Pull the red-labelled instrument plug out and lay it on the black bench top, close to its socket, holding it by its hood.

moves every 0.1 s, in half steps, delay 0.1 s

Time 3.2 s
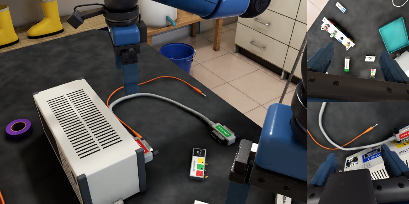C537 R480591394500600499526499404094e549558427 L527568288497600499408498540094e593536330

hold
R502500499500506500500
R506498493498518501500
R507498489497530503500
R510498486497540505500
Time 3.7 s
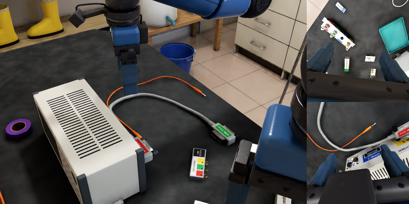C537 R481591393499600498517499401094e549558427 L527568288497600499408498540094e593536330

R513498483495548505500
R514498479493552504500
R514498479493554504500
R512498478493554504500
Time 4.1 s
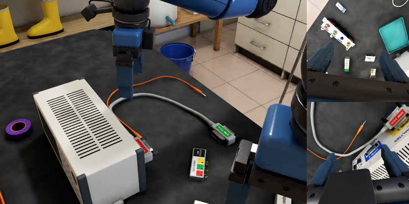C537 R483591389494600496480494402094e552558428 L527568288497600499408498540094e593536330

R512498478491556504500
R514498479489556503500
R514498479489554503500
R512498478489554503500
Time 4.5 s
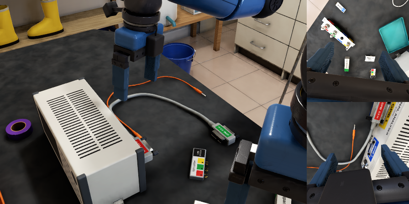C537 R486591384488599492441487420094e556559429 L527568288497600499408498540094e593536330

R514500479487554501500
R513502481485554500500
R512500478485554500500
R512500478485554500500
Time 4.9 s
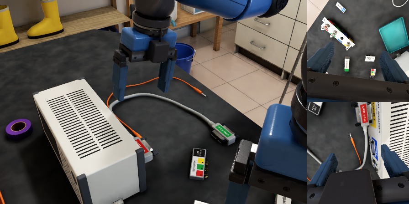C537 R489591379483598489414480453094e559559431 L527568288497600499408498540094e593536330

R512502478485554500500
R512502478484554500500
R512502478482554499500
R509504480482554498500
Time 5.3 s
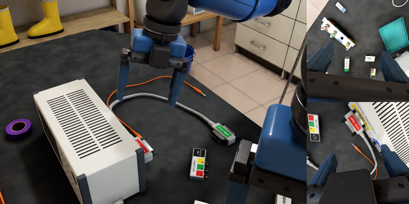C537 R491591374477596485403476494094e562559432 L527568288497600499408498540094e593536330

R509506480482552498500
R510506478482552498500
R508508477480552497500
R505510479480552497500
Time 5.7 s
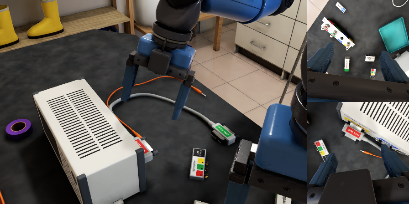C537 R493592369472594483409480536094e564560434 L527568288497600499408498540094e593536330

R503514480478552497500
R501516482478550497500
R499516487478546497500
R497514489480540497500
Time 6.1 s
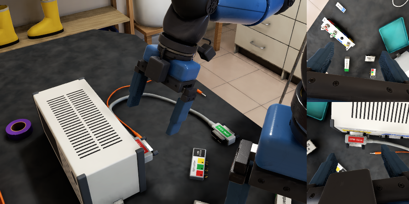C537 R493596365467592479430491571094e565560435 L527568288497600499408498540094e593536330

R496510493486530497500
R497508497490520498500
R498504500494510499500
R500502500498504500500
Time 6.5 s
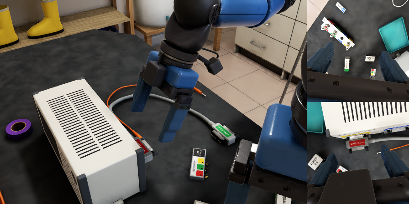C537 R493598364464591478446500584094e566560436 L527568288497600499408498540094e593536330

hold
hold
R500500500500500500479
R497512497
R491524494
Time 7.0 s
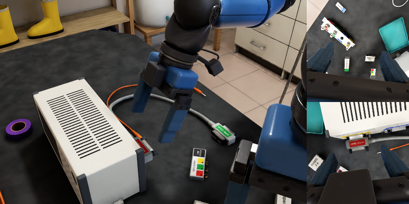C537 R493598364464591478447500585094e566560436 L527568288497600499408498540094e593536330

R488534491
R486536490
R487532493500498502500
R491524494
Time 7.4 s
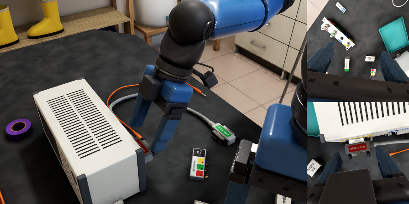C537 R490605362464591478447500585073e564560434 L527568288497600499408498540094e593536330

R495516497500500500500
R497508497
hold
hold
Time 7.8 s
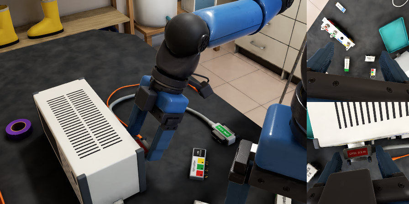C537 R488609361464591477447500585073e563560433 L527568288497600499408498540094e593536330

hold
R500500500500500500460
R500500500500500500460
R500498500500500500460
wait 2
R502500500500500500460
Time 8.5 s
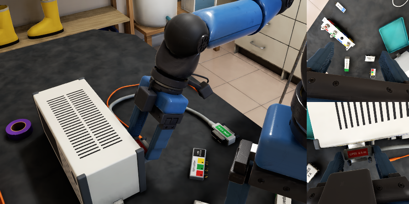C537 R488609361464591477447500585060e563560433 L527568288497600499408498540094e593536330

R501500502500500500490
R501500502500500500490
R501500502500500500490
R505500503
R511500507
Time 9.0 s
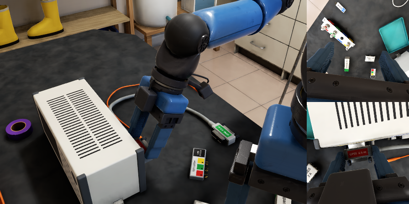C537 R488609361464590477447500585059e564560433 L527568288497600499408498540094e593536330

R518500511
R525500517
R534500521
R535498523
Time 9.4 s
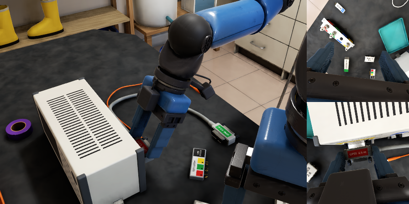C537 R490610362463590477447500585059e565560435 L526569288497600499408498540094e593536329

R523494516
R512498509
R503502503
hold
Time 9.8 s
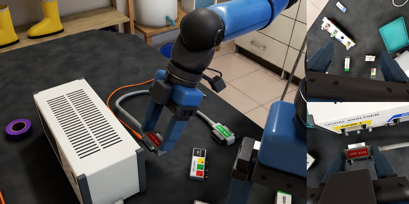C537 R496609366464590477446500584059e569559439 L527568289497600499408498540094e593536330

R500500498
hold
hold
R510508494500496500500
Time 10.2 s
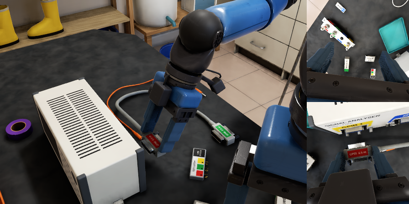C537 R495610365464591477446500584059e568559439 L527568288497600499408498540094e593536329

R516520487500492500500
R514534487500488500500
R511542490500488500500
R507538496500490500500
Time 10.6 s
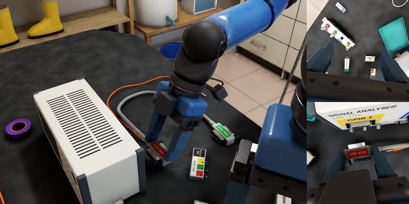C537 R498615363466591475441500581059e569559439 L527568288497600499408498540094e593536330

R504528499500492500500
R502516500500494500500
R500508500
hold
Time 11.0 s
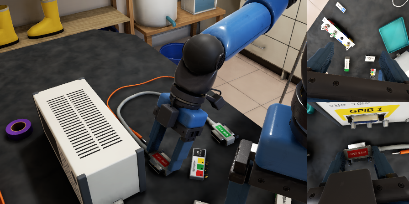C537 R499621362467591474437499577059e568559439 L527568289497600499408498540094e593536330

hold
R500502500500500500513
hold
hold
hold
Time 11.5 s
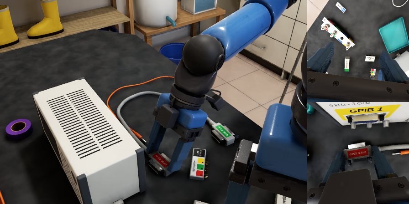C537 R499621362467591474437499577059e568559439 L527568289497600499408498540094e593536330

hold
hold
R502498500
R503490503
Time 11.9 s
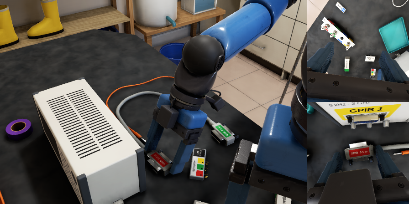C537 R499621362467591474437499577072e568559439 L527568288497600499408498540094e593536330

R507478506500500500522
R512460509
R515446512
R515434514
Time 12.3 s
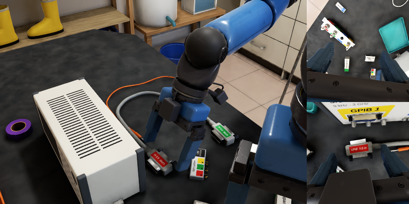C537 R500616364467591474437499577094e570559441 L527568288497600499408498540094e593536330

R515426512
R514428510
R508436508
R505450505
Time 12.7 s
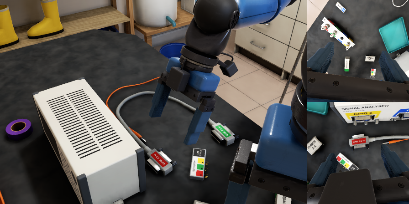C537 R504601366467591473437499577094e572559444 L527568289497600499408498540094e593536330

R503466503
R502484500
hold
hold
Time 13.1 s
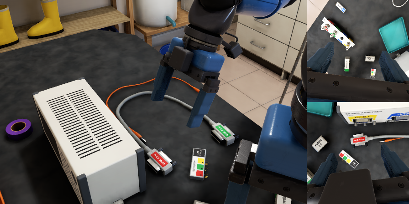C537 R504593367467591474437499577094e572559444 L527568288497600499408498540094e593536330

R500500500
hold
hold
hold
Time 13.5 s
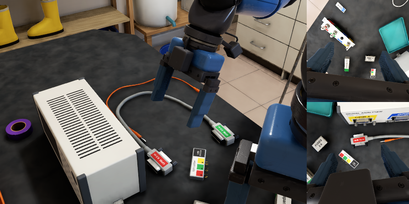C537 R504593367467591474437499577094e572559444 L527568288497600499408498540094e593536330

hold
hold
hold
hold
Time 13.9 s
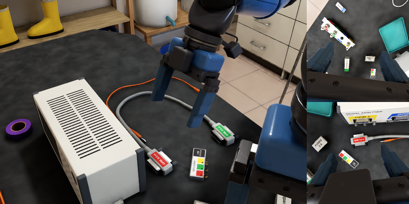C537 R504593367467591474437499577094e572559444 L527568288497600499408498540094e593536330

hold
hold
hold
hold
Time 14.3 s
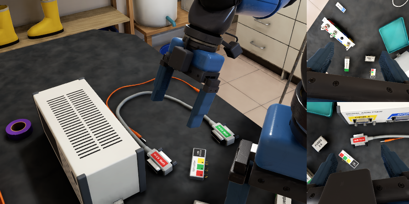C537 R504593367467591474437499577094e572559444 L527568288497600499408498540094e593536330

done
